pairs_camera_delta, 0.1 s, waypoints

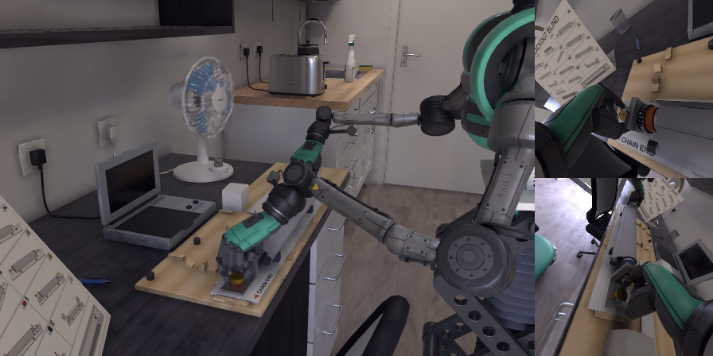R 121 26 1349, -5 97 25, -52 19 -83, 12, tips 16 29 124, 16 68 125, 7 44 70, -10 40 62, -21 39 56. L -53 188 886, -8 96 28, 94 -2 33, 9, tips 15 -33 124, 15 -72 125, 7 -43 74, -10 -40 66, -21 -39 59. Base. Camera 511, 0 -94 -33

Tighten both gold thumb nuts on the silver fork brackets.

R: position x=+0 y=+0 z=+0 grip=-12 thumb thumb_x=+0 thumb_y=+8 thumb_z=-2 index index_x=+1 index_y=-6 index_z=-2 middle middle_x=+0 middle_y=+0 middle_z=-3 ring ring_x=+0 ring_y=+0 ring_z=-3 little little_x=+0 little_y=+0 little_z=-1 | L: position x=+0 y=+0 z=+0 grip=-9 thumb thumb_x=+0 thumb_y=-8 thumb_z=-2 index index_x=+1 index_y=+8 index_z=-1 middle middle_x=+0 middle_y=+0 middle_z=-3 ring ring_x=+0 ring_y=+0 ring_z=-2 little little_x=+1 little_y=+0 little_z=-3 | base forward=+0 left=+0 turn_left=+0.0
